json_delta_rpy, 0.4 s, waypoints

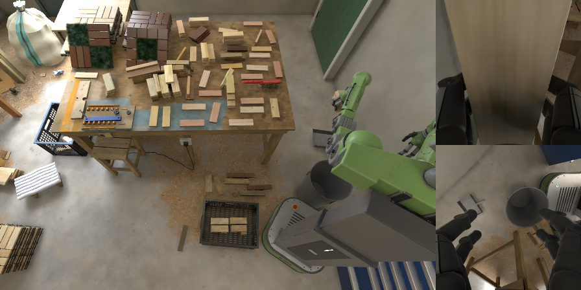R 559 -148 908, 0 0 -100, -100 0 0, 90, tips 18 -53 147, 18 53 147, -18 53 147, -18 -53 147. L 661 263 874, -1 0 -100, -59 81 1, 43, tips 19 30 146, 18 -30 146, -18 -30 146, -18 29 146. Base. Camera -530 438 2091, 38 24 -89, 55 -83 2

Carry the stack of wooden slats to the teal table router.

{"right": {"position": {"x": -0.1, "y": -0.1, "z": -24.0}, "rotation": {"roll": 0.2, "pitch": 0.0, "yaw": 0.0}, "thumb": {"thumb_x": 0.0, "thumb_y": -0.4, "thumb_z": 0.0}, "index": {"index_x": 0.0, "index_y": 0.8, "index_z": 0.0}, "middle": {"middle_x": 0.0, "middle_y": 0.8, "middle_z": 0.0}, "ring": {"ring_x": 0.0, "ring_y": -0.8, "ring_z": 0.0}}, "left": {"position": {"x": 1.1, "y": 0.2, "z": -22.5}, "rotation": {"roll": -0.1, "pitch": -0.3, "yaw": -0.6}, "grip": 0.23, "thumb": {"thumb_x": 0.0, "thumb_y": -26.4, "thumb_z": -9.5}, "index": {"index_x": 0.0, "index_y": 37.5, "index_z": -15.5}, "middle": {"middle_x": 0.0, "middle_y": 38.5, "middle_z": -16.5}, "ring": {"ring_x": 0.0, "ring_y": -36.9, "ring_z": -15.5}}, "base": {"forward": -0.2, "left": 0.0, "turn_left": 0.0}}
